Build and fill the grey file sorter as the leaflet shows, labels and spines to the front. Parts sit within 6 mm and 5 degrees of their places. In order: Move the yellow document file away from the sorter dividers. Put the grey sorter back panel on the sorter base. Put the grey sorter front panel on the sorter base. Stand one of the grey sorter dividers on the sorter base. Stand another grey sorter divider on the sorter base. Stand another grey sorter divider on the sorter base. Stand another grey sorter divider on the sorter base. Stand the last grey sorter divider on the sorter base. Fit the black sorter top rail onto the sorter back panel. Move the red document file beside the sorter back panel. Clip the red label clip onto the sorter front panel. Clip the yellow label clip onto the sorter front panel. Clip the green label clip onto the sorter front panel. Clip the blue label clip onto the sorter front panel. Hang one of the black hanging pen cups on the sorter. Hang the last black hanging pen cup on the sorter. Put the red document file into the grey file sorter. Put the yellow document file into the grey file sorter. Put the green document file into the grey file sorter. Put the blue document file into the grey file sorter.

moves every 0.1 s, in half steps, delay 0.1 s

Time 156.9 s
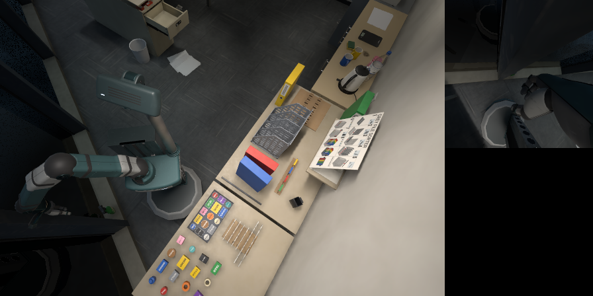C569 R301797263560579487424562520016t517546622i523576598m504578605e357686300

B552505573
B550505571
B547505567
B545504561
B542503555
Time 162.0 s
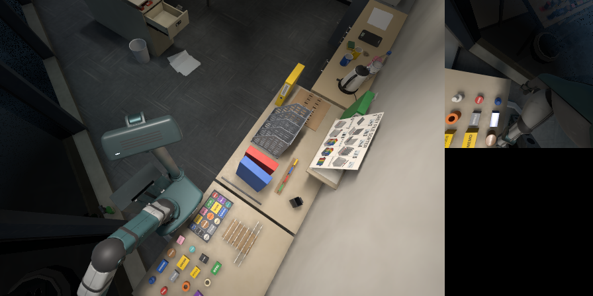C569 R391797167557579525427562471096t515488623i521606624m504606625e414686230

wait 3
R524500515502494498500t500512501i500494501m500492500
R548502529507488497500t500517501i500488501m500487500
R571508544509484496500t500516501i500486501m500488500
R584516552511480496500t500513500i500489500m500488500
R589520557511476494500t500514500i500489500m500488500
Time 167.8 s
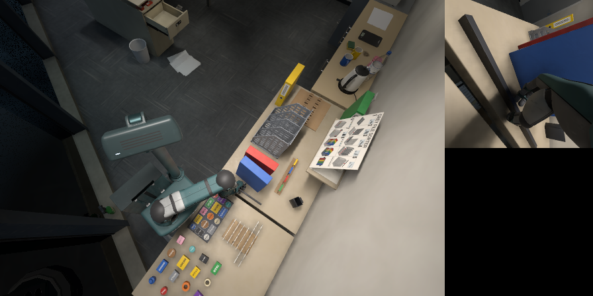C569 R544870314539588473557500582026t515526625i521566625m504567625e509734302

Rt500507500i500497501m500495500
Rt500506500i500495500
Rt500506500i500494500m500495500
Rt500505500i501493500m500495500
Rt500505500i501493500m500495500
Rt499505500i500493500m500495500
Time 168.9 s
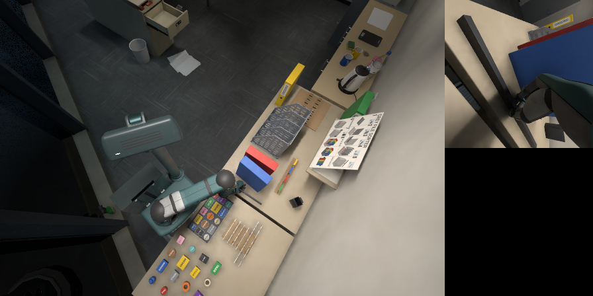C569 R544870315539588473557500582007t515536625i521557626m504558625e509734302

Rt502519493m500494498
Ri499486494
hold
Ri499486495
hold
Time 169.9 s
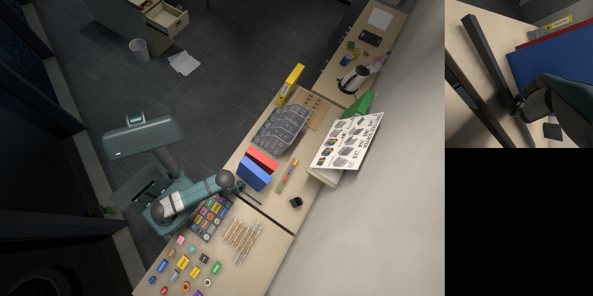C569 R544867314539588473557500582006t515537624i521557626m504558625e509731302

R500478500
hold
hold
hold
R501474496
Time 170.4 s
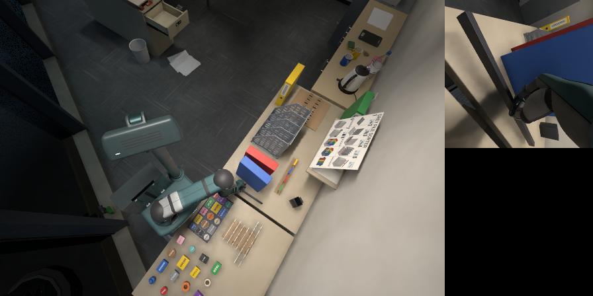C569 R544863314539588473557500582006t515536625i522556626m505558625e507727301

R501444492500502500500
R502420480502506498500
R500410465502510498500
R502410447500512498500t502515495
R502418431500516498500t502517494i498489496m500495498
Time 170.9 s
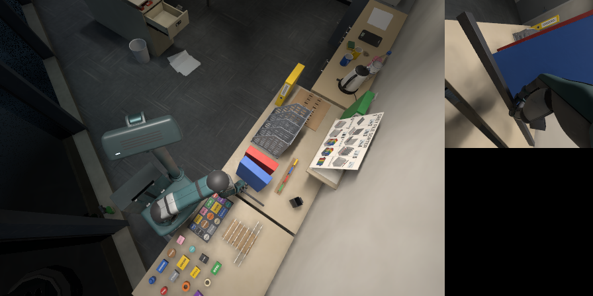C569 R545845309538588472561498579006t515536625i522556626m505558625e501712296

R503430417500520498500t502519493i498488495m500494497
R503442407500522500500i499487495
R502452401500524500500
R501458396500526500500t503519493i499487495
R497464394498526500500
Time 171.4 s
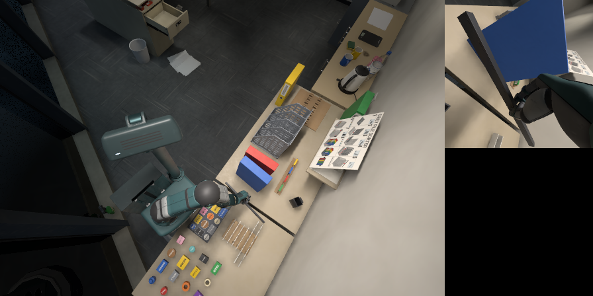C569 R544829287533588466575497566006t515536624i522556626m504557625e491696281

R495468393498526502500
R494472391498526502500
R492474389498526502500
R488476388497526504500
R486476388497528504500
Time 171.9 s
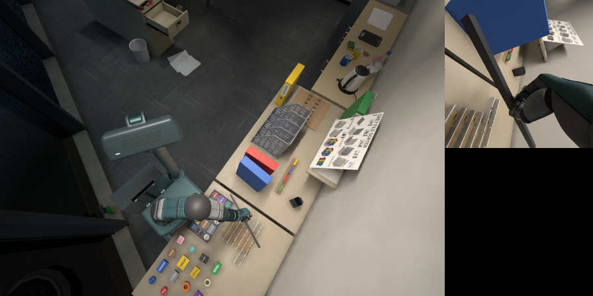C569 R542821260523588459588499547006t516536624i521557626m504557625e483689268

R486478388497528504500
R484478389497526506500
R482478389499526506500
R480476389499526506500
R477474390499526506500
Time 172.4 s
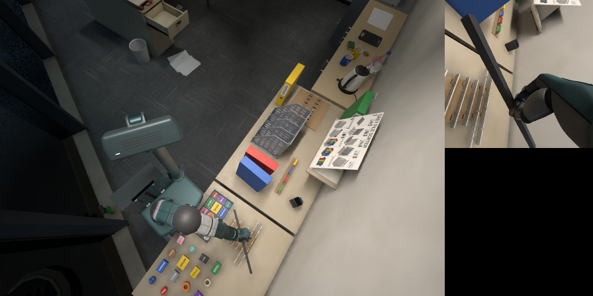C569 R538816235510588454596503527006t516536624i521557626m504557625e475685257

R476474390499524506500
R474472389499524506500
R471472391499524506500
R471470391499524504500
R471468393500524502500
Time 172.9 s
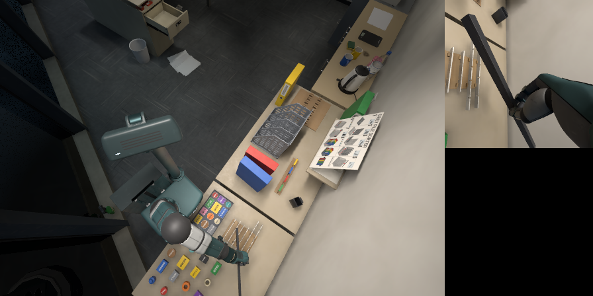C569 R530808205494589454600508503006t516536624i521557626m504557625e467682250

R471466393500522502500
R469464393500522502500
R470464395498522500500
R470462395497522495500
R472462395495524493500
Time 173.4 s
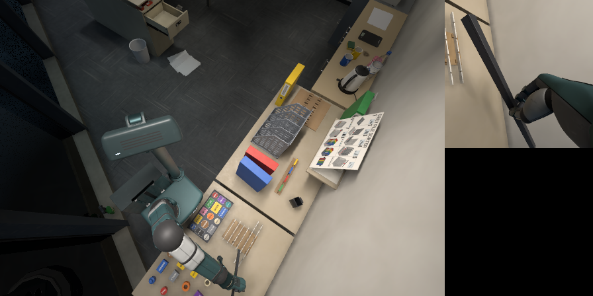C569 R523799179484589456598508482006t516536624i521557626m504557625e461682245

R476464400494522491500
R482474421494518491500
R488486445495512493500
R493494470497506495500t502517494i500489496m500496499
Rt502514495i500490496m500497499
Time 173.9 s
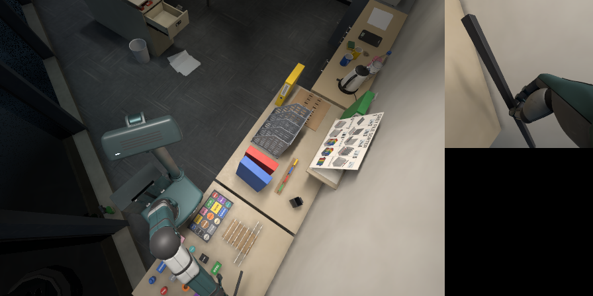C569 R518792159484588456594501467006t516536624i521557626m504557625e459683239

R498498498498500500500
hold
hold
hold
B499500498
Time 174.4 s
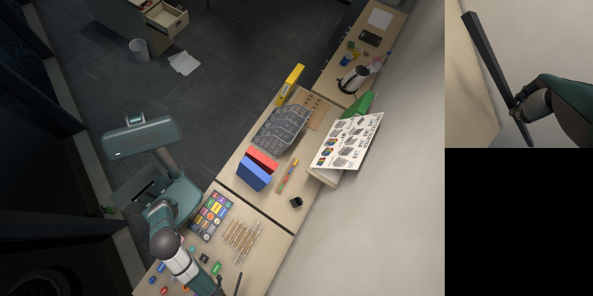C569 R518792158484588455594500466006t516537624i522557626m504558625e459683239

B497500493
B493500486
B489500479
R498500500 B484500472
B481501465
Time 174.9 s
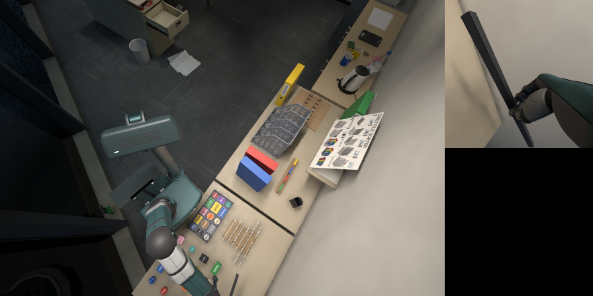C569 R510792157482588456593500462006t516537624i522557626m504558625e455683240

R498498500 B477501457
R498498500 B474501452
B471501447
B468502441
R498500502 B465502435
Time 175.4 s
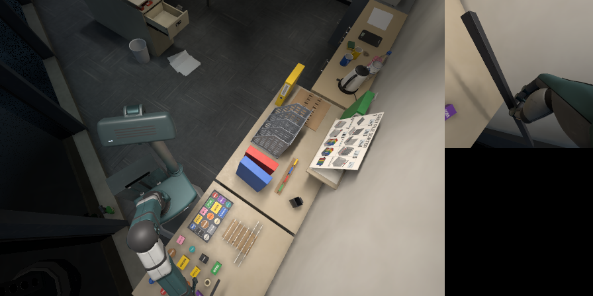C569 R483792154476588459586500449006t516537624i522557626m504558625e440683244

B462503431
B460503427
B458503424
R500500500 B456504421
B455504418
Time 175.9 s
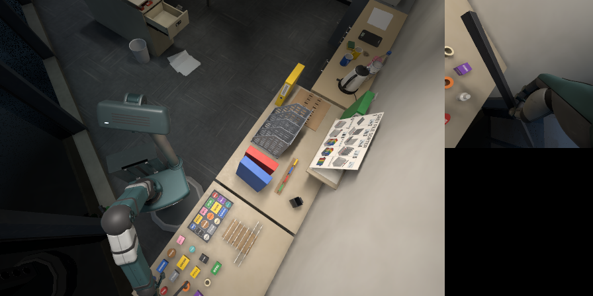C569 R430792160465588467568500427006t516537624i522557626m504558625e417683257

B453504417
B453504417
B452504415
B452504415
B452504415
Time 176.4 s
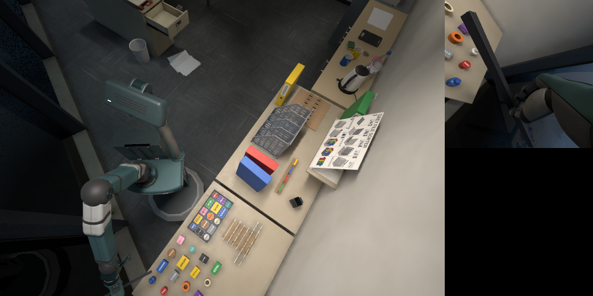C569 R377792184456588480542500409006t516537624i522557626m504558625e395683280

B453504416
B454504418
B455504420
B457504423
B459504427
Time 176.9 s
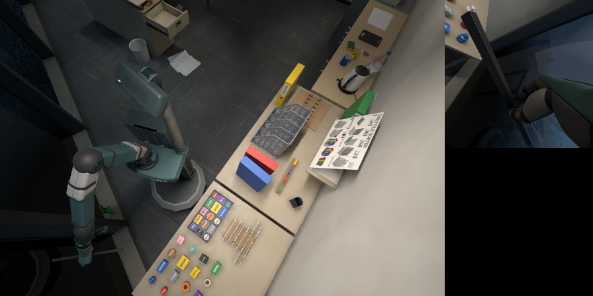C569 R334792222452588494512500401006t516537624i522557626m504558625e381683308

B460504431
B462503435
R500498500 B465503440
Ri499491497m500494497 B469503444
Rt506517494m500491496 B472502450
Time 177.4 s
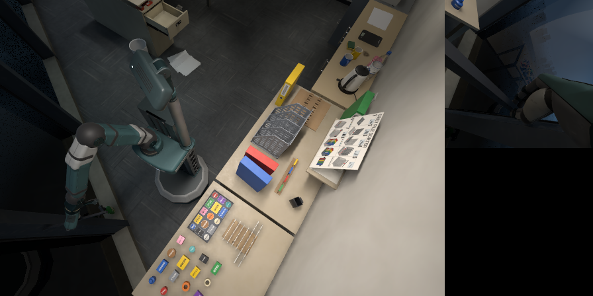C569 R310792262452588506487500401008t512534625i521553624m505562626e377683334

Rt510521493i499497499 B475502457
Rt515524492m499484494 B478502462
R490500510t506515495i499494498m499488496 B481502467
R495502505t503509496i499491496 B485501475
Rt501496503i500498501m500500502 B489501482
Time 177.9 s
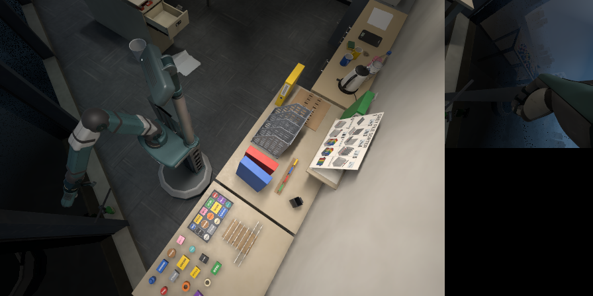C569 R301792289454588513472500404000t513545621i521552625m504554623e378683351

R500500500t502497503i501499501m500498502 B493501488
R498500500
Rt502501500i500497499m501500500 B501500501
Rt503509496i499493497m500497498
Rt503516493i499489495m500495497
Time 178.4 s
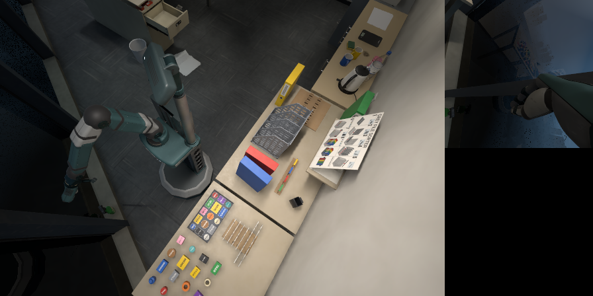C569 R300792293454588514470500405000t513542624i521551626m504552625e379683355

Rt504518493i499488495m500494497
hold
Rt503515494
Rt503514494i498490496
Rm500496498
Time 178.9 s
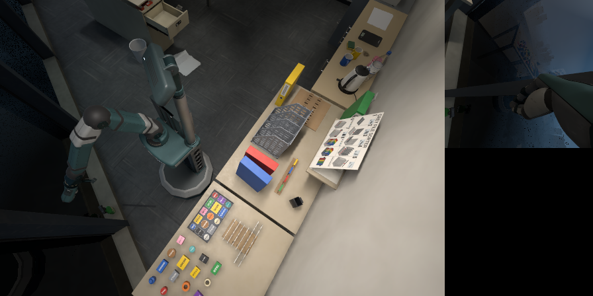C569 R300792293454588515469500405000t513545623i523549625m504552624e378683355

Rt503513494i498491496
hold
Ri497493496
Rt502512494
Ri498494497m500496498
Rt502511494
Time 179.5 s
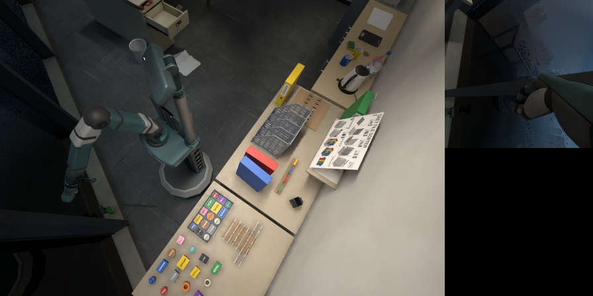C569 R300792293454588515469500405000t513547622i523548624m504552625e378683355

hold
R500500500502500498500t502509495
R498498500515498484500t501502498i499500500m500500499
R494496497530498467500t500488501i500511502m499509501
R493498495541496457500t500477503i500521503m500516502
R493502493541492457500t500477503i500521503
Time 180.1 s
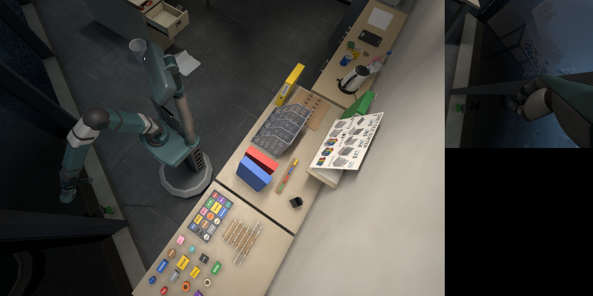C569 R300792293461590521471509405000t513547620i524547624m503553624e377684353

R497502495525494472500t500485502i500514501
R500500498510498490500i499505500m501503500
Rt501499500i498501499m501501499
hold
Rt501501500i499499499
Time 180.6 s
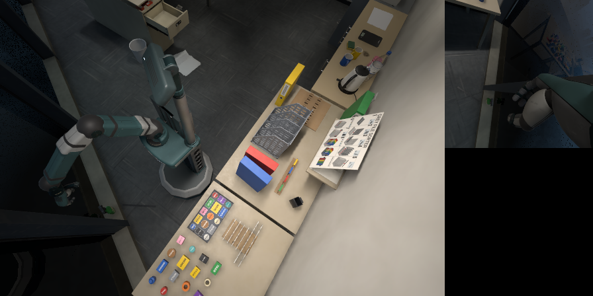C569 R300792293482590541480537409029t513525623i524569627m503568626e370690348

Rt501501501
R500502512500504500500t501496501i499504500m500504500
R499504536500510500500t501496501
R496508564498516498500i499504500
R494512588498524498500
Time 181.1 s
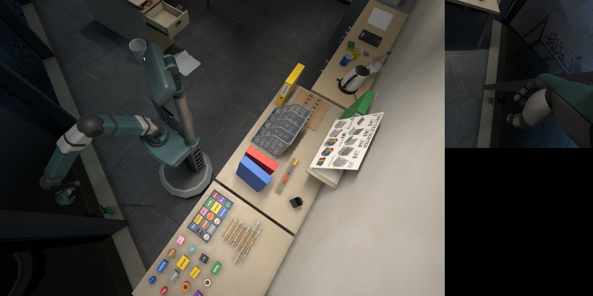C569 R300792296484590541477537410033t515523624i521571626m504571625e371689349

R489514602496530497500
R487514605496532497500
R488516608496534497500
R488518608496534497500
R488516610496536499500
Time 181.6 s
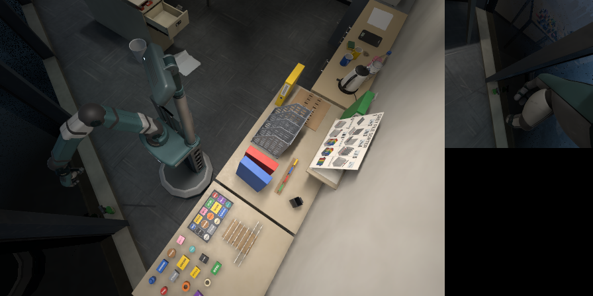C569 R298796321497591541454535418036t515522624i521572626m504572625e372685359

R488516610496536499500
R490516610496536499500
R490514610496538499500
R492514612496540499500
R491516614496540499500
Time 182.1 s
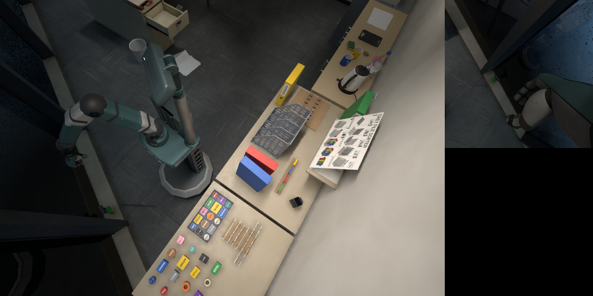C569 R297801349511593536430532437036t515522624i521572626m504572625e372683369

R492516612496540501500
R494516613496540501500
R493516615496542501500
R493516615496544501500
R493516617494544501500
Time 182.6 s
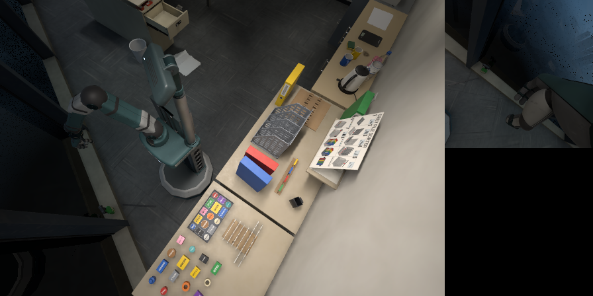C569 R296805377522594524411530466036t515522624i521572626m504572625e370683379

R491516616495544503500
R493516602495538503500
R494512576498528502500
R495506548500516502500
R500504522
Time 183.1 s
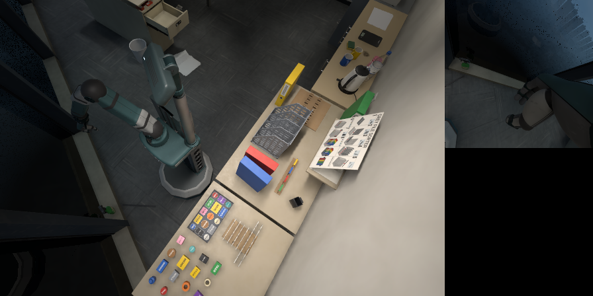C569 R294809401527596511404528497036t515522624i521572626m504572625e366686389

hold
R501500504500500500500
hold
B500500501
B500500504
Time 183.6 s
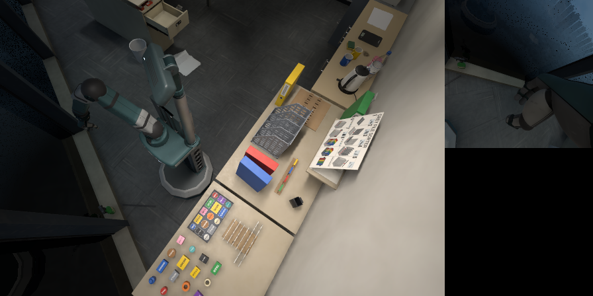C569 R294809405527596510404527501036t515522624i521572626m504572625e366686390

B500500510
B500500516
B500500521
R500500498 B500500526
B500500532
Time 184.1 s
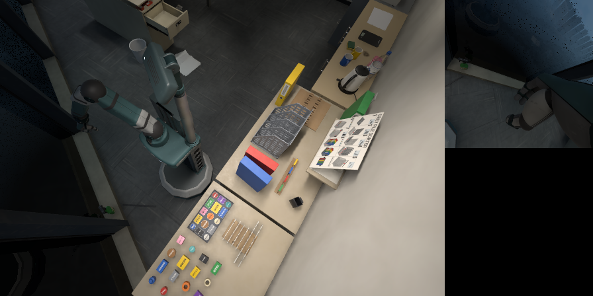C569 R293809400527596511404527497036t515522624i521572626m504572625e366686388

B500500537
B500500542
B500500547
R500500498 B500500551
B500500555
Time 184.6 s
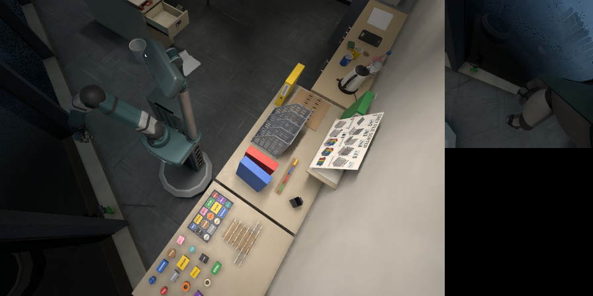C569 R294809382525596514405527483036t515522624i521572626m504572625e367686380

B500500560
B500500564
B500500568
B500500571
R500498498 B499500574
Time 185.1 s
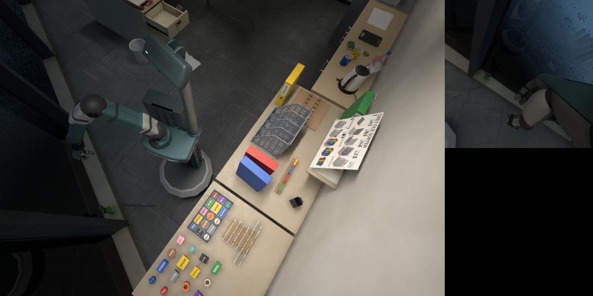C569 R299809353521596520411527462036t515522624i521572626m504572625e370686368

B499500577
B500500579
B500500582
B500500584
B500500585
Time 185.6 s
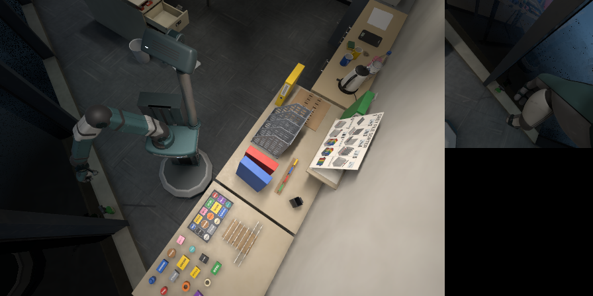C569 R312809324515596524424527441036t515522624i521572626m504572625e379686356

B500500586
B500500588
B500500589
B500500589
B500500588
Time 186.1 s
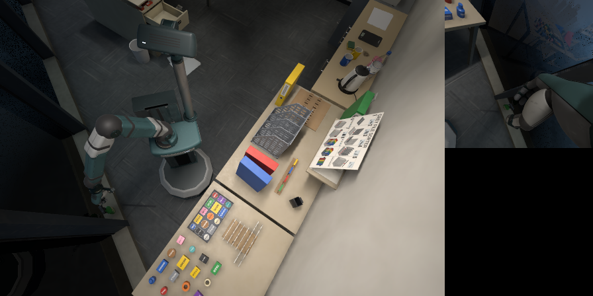C569 R342809291506596528449527418036t515522624i521572626m504572625e392686345

B500500587
B499500587
B499500586
B500500584
B500500582
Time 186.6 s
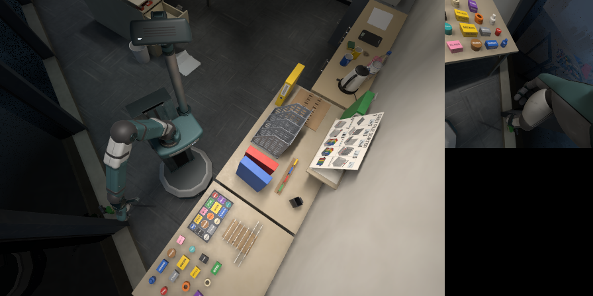C569 R378809272497596529478527406036t515522624i521572626m504572625e408686339

B500500580
R500500500 B500500578
B500500574
B500500571
B500500568
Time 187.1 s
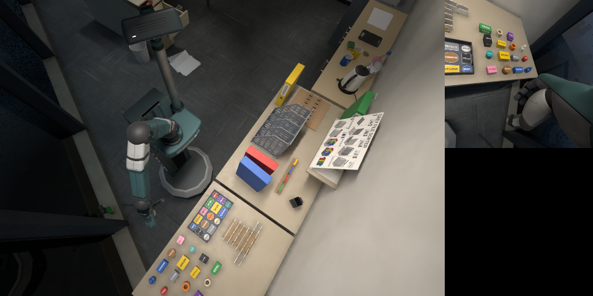C569 R411809266489596527503527404036t515522624i521572626m504572625e424686338

B500500564
R500500500 B500500560
B500500556
B500500552
R500500500 B500500547
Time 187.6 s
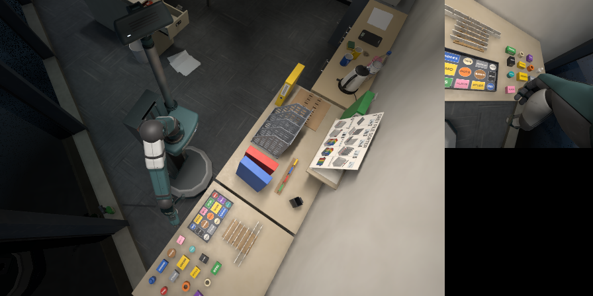C569 R443809268483596523528527408036t515522624i521572626m504572625e436686341

B500500542
B500500536
R500500500 B500500532
B500500527
B500500521
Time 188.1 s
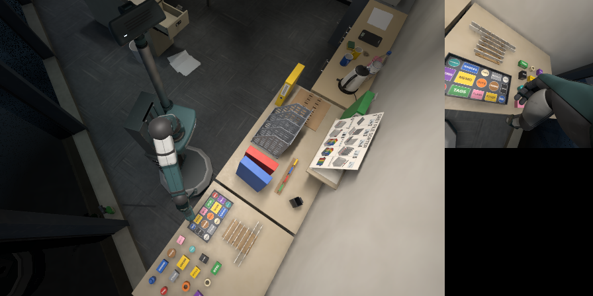C569 R461809273479596520541527413036t515522624i521572626m504572625e443686344

B500500515
R498500500 B500500510
hold
B497500500
B491500497
